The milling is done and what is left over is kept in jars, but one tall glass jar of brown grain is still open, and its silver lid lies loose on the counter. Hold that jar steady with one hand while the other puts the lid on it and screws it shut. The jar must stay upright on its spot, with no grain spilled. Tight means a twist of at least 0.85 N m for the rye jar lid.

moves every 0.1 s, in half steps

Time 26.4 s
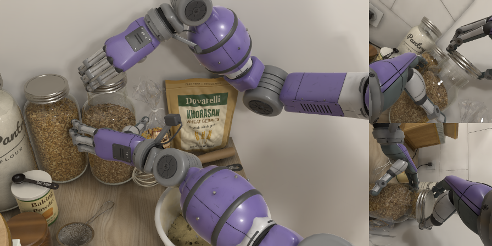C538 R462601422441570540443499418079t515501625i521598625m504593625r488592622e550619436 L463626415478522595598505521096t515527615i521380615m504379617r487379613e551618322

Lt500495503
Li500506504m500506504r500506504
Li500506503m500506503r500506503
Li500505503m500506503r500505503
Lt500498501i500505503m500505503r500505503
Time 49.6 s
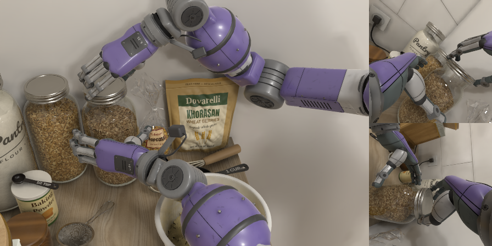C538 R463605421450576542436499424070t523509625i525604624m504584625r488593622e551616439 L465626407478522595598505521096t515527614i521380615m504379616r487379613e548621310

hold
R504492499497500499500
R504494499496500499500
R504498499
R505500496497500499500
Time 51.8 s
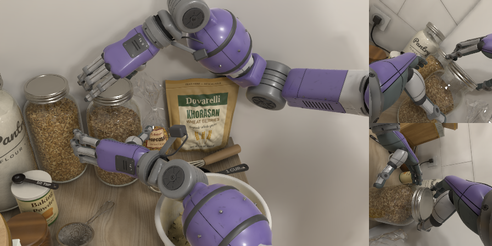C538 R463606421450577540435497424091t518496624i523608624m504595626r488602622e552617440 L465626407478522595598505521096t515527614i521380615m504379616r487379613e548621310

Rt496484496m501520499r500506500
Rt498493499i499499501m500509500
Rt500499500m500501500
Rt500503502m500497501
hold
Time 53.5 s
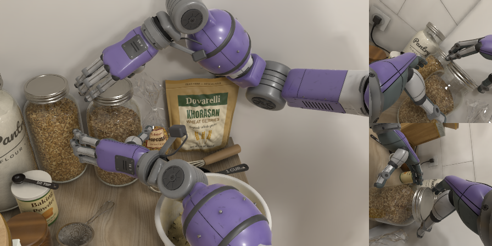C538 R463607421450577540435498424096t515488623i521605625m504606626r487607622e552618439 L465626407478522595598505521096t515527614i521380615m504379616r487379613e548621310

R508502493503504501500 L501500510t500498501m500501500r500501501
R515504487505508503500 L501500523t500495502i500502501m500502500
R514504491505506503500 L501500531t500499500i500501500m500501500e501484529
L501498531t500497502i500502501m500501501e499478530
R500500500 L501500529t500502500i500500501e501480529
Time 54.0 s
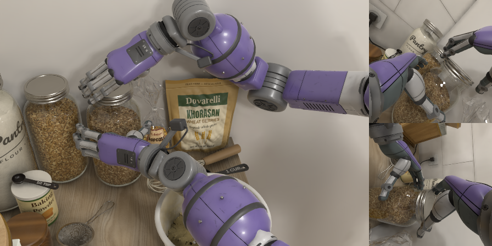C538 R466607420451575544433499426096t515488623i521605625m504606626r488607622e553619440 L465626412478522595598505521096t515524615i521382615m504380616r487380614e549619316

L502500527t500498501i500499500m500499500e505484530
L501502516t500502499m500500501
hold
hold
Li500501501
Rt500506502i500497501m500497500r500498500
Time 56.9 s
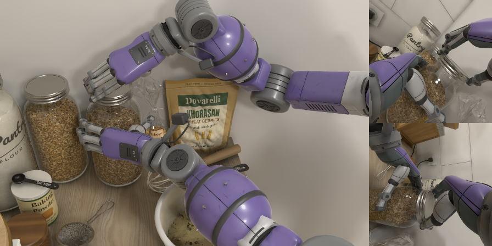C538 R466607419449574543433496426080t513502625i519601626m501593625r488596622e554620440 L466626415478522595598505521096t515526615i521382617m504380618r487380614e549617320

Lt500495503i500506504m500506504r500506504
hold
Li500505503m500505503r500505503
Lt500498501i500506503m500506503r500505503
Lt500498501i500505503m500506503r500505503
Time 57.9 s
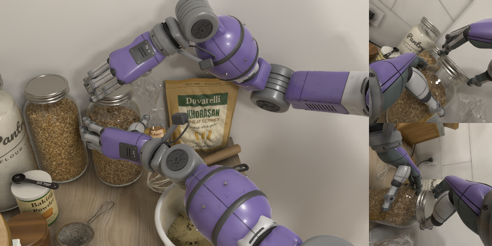C538 R466607420449574543433496426080t513502625i519600626m502593625r488596622e554620440 L466626415478522595598506521096t515515622i521389621m504388623r487392621e549616320

Lt500494502r500499500
Lt500498500
Lt500497501i500502501m500502500r500501500
Lt500496501i500503501r500502501
hold
Lm500502501
Lr501503501
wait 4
L495504506
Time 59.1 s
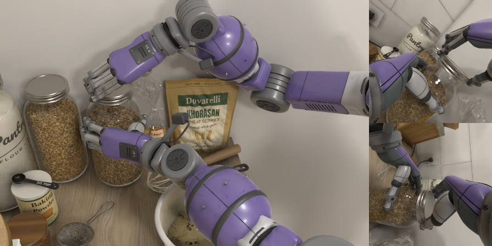C538 R466607420449574543433496426080t513502625i519601626m502593625r488596622e554620440 L466626415478522595597506522096t515512623i521390621m504389623r488391621e549616320

L494504506
hold
Lt500494502m500501500r500502501
Li500501500
hold
R492526502504506492500
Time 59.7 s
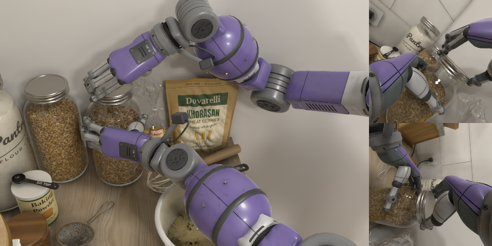C538 R466607420449574543433496426080t513502625i519600626m502593625r488596622e554620440 L466626416478522595598505521096t515512623i521390621m504389623r488392621e549616320

R492526500504516492500
R489526499504526492500
R489526499504532492500
R489526499501536491500 Lt498494502
R489526499501538491500 Lr500501500
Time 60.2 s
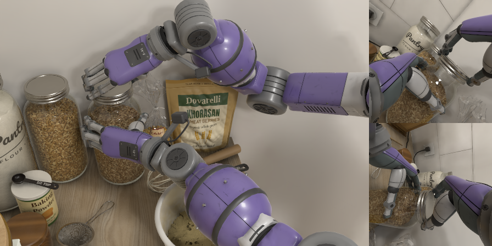C538 R466607420459575552418496443080t510502625i519600626m502593625r488596622e551620437 L466626416478522595598505521096t517513623i521390621m504389623r487392622e549616321

R489526499502540493500 Lt497493502
R492526500504540492500 L492506500t498494502
R492526500502540493500 Li500501501r500501500
R492526500501542491500 Lt501494502
R492526500501542491500 Li500501501r500501500
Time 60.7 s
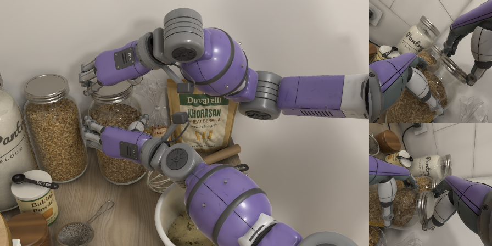C538 R465607419480575563403496475079t508502624i519601626m502594626r488596622e544618428 L466626416478522595598506521096t514514622i521391622m504390623r487394622e550616321

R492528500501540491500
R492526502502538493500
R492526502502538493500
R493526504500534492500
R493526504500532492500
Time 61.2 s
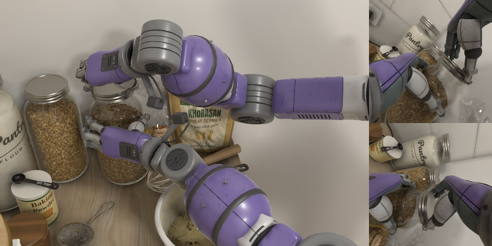C538 R465607419502575566400496507079t507503624i519601626m502594626r488596622e538614419 L466626416479522595598505521096t516516622i521391622m504390623r488394622e549616320

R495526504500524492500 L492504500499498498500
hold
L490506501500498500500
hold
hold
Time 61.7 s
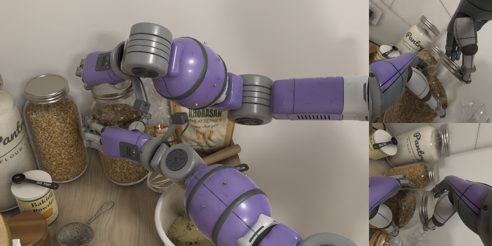C538 R465607419509575565402496517079t505503624i519601626m502594626r488596622e536612416 L466626416479522595598505520096t517518621i521391622m504390623r488394622e549616320

hold
R497516503t509538497i501480504m502491500 L496506495
R497508505t504516501i500491502m501496500 L503506489t498494502i500497498m500497498r500496498
R497504505t500499500i500501500m499500500 L507506481t503507496i500489493m500490493r500490495e493512464
R499500504i499502499m499502500r500501500 L510504478t498515491i500483489m500484490r500481488e491508459
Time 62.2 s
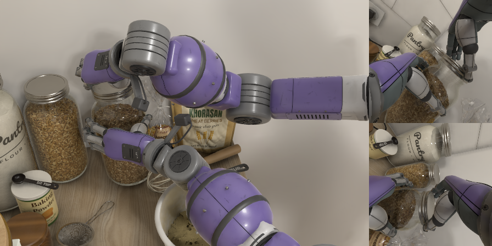C538 R465607419511575565402499518081t505500624i520600626m502593626r488596622e535612416 L468626414478522595598505521096t518516621i521388620m504386620r487390619e549618316

R502490508t500500501m500504500r500503500 L510502478t498517488i500486490m500487491r500486490e490504463
R508480512t500500501m500504500r500504500 L509502482m500492494e493502471
R509468516t500499500i500503499m500506500r500506500 L503500491t498504495r500495496
R509464514t505492499i501506499m501509500r500507500 L501502497t499501498i500499499m500499499r500496497
R505476509t507491499i501507498r500506500
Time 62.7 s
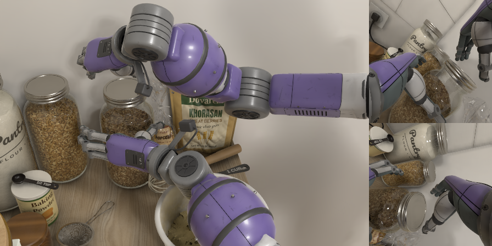C538 R467601422511575565402499518090t507495624i519601626m502602626r487603622e535608418 L469626411478522595598505521096t515533609i521374610m504372611r487373608e547618310

R503492501t507493499i501505498m502505499
Rt505498500r500502500
Rt503499500i501501500
hold
hold
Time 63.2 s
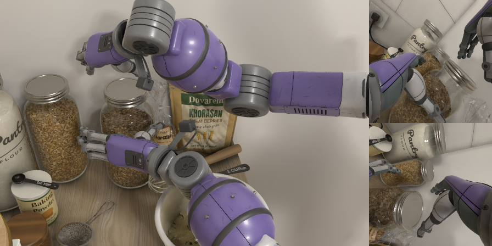C538 R467600422511575565402500518096t514488623i521604625m504606625r487607622e535608418 L469626411478522595598505521096t515534609i521373610m504373611r487372607e547618310

R500504500 L501500497
R498504501 L503500497
hold
hold
hold
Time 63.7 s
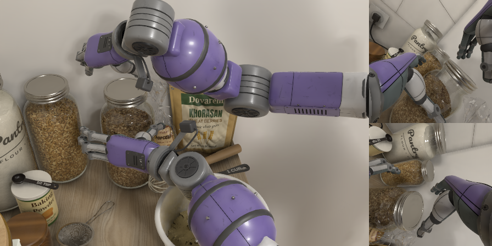C538 R467600423511575565402500518096t515488623i521605625m504606625r487607622e535608418 L470626410478522595598505521096t515534609i521373610m504373611r487372607e547619309

R510504491500484500500
R520508483500466500500
R528512481500454500500
R528516483500452500500
R523526486500458500500
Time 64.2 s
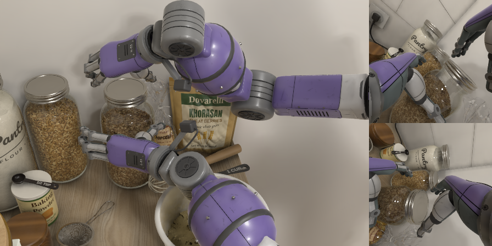C538 R471603418489575565401499485096t515488623i521605625m504606625r487607622e540615424 L470626410478522595598505521096t515534609i521373610m504373611r487372607e547619309

R516536491499464498500
R507534496499476498500
R502526499500486500500
R501514502
hold
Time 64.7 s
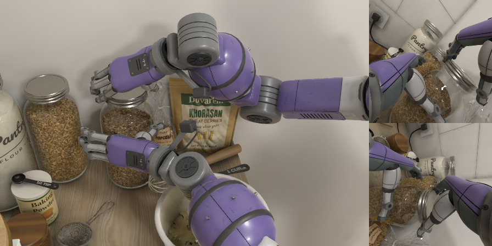C538 R473609418479575563405499470096t515488623i521605624m504606625r487607622e546621430 L470626410478522595598505521096t515534609i521373610m504373611r487372607e547619309

hold
Rt500502501i500499500m500496500r500497500
Rt500508501m500491500r500491500
Rt500511501m500487500r500489500
Rt500512501i500501500m500488501r500490499
Rt500508502i500495502m500500501r500499500
Rt501524502i500485503m500495500
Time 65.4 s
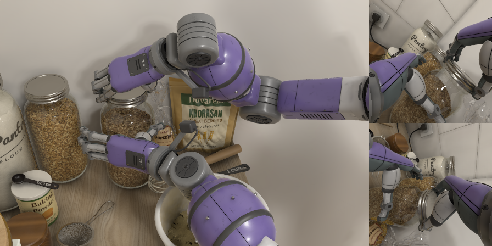C538 R472609418480575563405499470087t515498625i521603625m504598625r487595622e546621430 L470626410478522595598505521096t515534609i521373610m504373611r487372607e547619309

Rt502541499i499475504m500489500
R500502500t502543497i499476503m500486500
Rt502543495i499474503m500484500r500498500
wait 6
R499500503
R499498503
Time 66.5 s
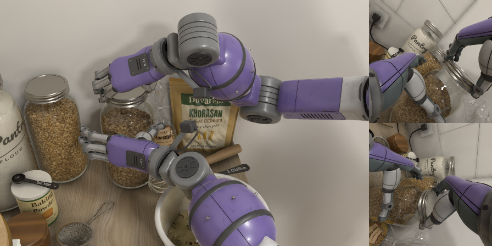C538 R473609417480575563405499470082t515501626i522599626m504598626r487595622e546621430 L470626410478522595598505521096t515534609i521373610m504373611r487372607e547619309

R499494503
R497492503
R492490502
R489492504498500501500
R487492504
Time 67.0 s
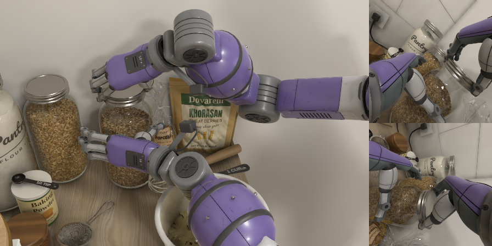C538 R471608418481576562405500470082t516501626i523599626m504597626r487595622e545620429 L470626410478522595598505521096t515534609i521373610m504373611r487372607e547619309

R483494505
R479494507 L500500500
R477496505t501544495i497477502m500485499
R477496505
R478498505
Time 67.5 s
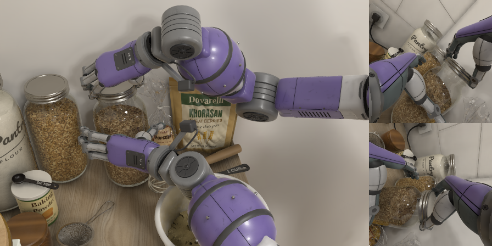C538 R466608420481576563405501470082t513500625i523597627m505597626r487595622e544618428 L470626410478522595598505521096t515534609i521373610m504373611r487372607e547619309

R480498504t505545495i496478502
R482498504
R484498503t508546495i496479502
R488498502
Rt510545495
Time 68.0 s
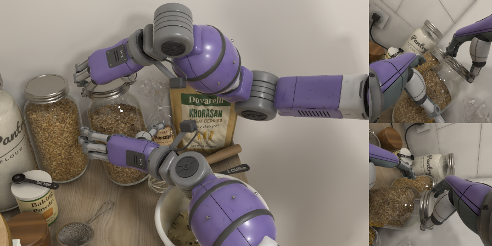C538 R463607421481576563405501470079t512501625i523598627m503593625r487595622e542617427 L470626410478522595598505521096t515534609i521373610m504373611r487372607e547619309

Ri495476502m502491500
hold
hold
R497506499497500505500
R499510498496500508500t510545495i495476502
R499514498498500507500
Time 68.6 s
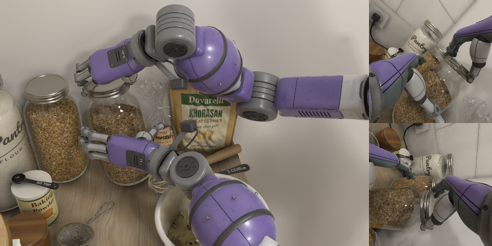C538 R463607421479575562405498470079t511501625i523598627m503593626r487595622e543618428 L470626410478522595598505521096t515534609i521373610m504373611r487372607e547619309

R497516499t513545495i495476502
hold
hold
Rt508523501i497488502m501495500
Rt500501500i501500500m501500500
Rt500499500i500501500m500501500r500501500
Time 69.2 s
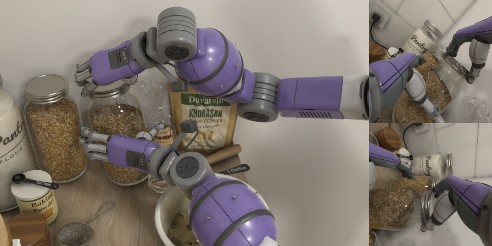C538 R463608421478575563405497470082t509498625i523599626m502593625r487595622e544618428 L470626410478522595598505521096t515534609i521373610m504373611r487372607e547619309

Rt501500500i500502499m501503500r500502500
R498512501498500501500t501500501m501504501r500503500
Rt501499501i500501500m501505501r500504500
Rt503496500i499505499m501513500r500508500
Rt506495499i499507498m501510499r500508500
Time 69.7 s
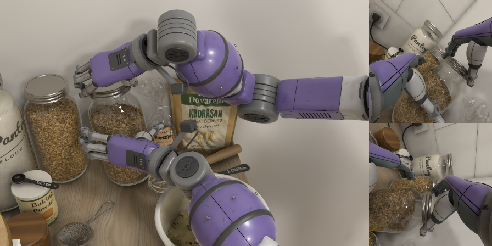C538 R463609421477575562405496470096t511490623i522602626m503603626r487603622e544619428 L470626410478522595598505521096t515534609i521373610m504373611r487372607e547619309

Rt507495499
Rt506497499
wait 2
Rt500502501
Rt499502501
Rt498504501
Rt498505501
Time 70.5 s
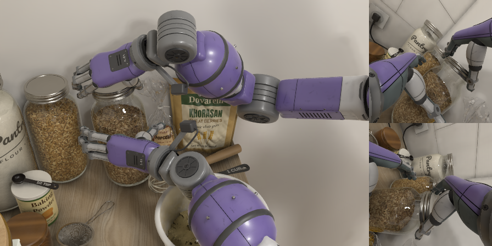C538 R463609421478575562405496470096t517485622i521605624m504607625r487607622e544619428 L470626410478522595598505521096t515534609i521373610m504373611r487372607e547619309

Rt498505501
R504502499t498505501 L501498491
R512500498t498505501 L504494478
R518500496t499505501e508500512 L504490461
R518498496 L504486453
